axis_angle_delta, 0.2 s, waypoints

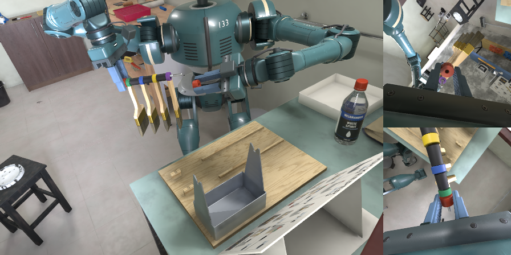R 417 -254 1115, 5 13 -99, 98 -21 2, 23. L 439 -48 1094, -32 -91 -27, 88 -17 -45, 26. Base. Camera 1069 -49 1433, -79 -5 -61, 4 99 -13

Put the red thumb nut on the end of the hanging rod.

right position: 0.0 0.0 0.1; rotation: 0.95 -0.31 0.03 0.2; gripper: 0.0
left position: 0.8 -0.3 2.4; rotation: -0.50 0.63 0.59 8.4; gripper: 0.0
base: 0.0 0.0 0.0
